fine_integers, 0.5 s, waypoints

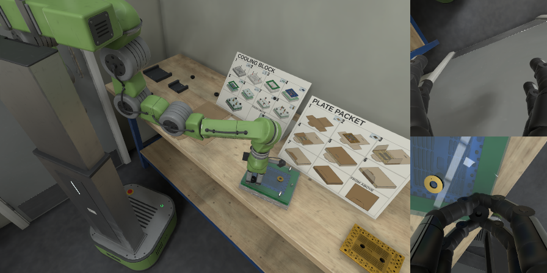R 103 -654 77, 0 0 -100, -99 -16 0, 0, tips 19 -2 145, 18 5 145, -18 7 146, -18 -5 146. L 133 488 -9, 0 0 -100, -70 71 0, 126, tips 18 74 147, 18 -74 147, -18 -74 147, -18 74 147. Base. Camera -447 -696 832, 64 28 -71, 41 -91 0
10272,-65416,7682,-23935,20312,-10,0,1925,-196,14539,1842,456,14487,-1842,684,14591,-1842,-480,14615,13269,48841,-860,11955,-29026,23,12610,1842,7400,14658,1842,-7407,14654,-1842,-7406,14655,-1842,7408,14653,0,0,0

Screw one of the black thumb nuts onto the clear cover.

10268,-65424,7336,-23928,20306,-9,0,1825,1067,13833,1842,-1436,13440,-1842,-1463,13443,-1842,1826,13362,13283,48832,-857,11954,-29026,9,12610,1842,7402,14656,1842,-7409,14652,-1842,-7409,14653,-1842,7410,14652,-3,-2,-5
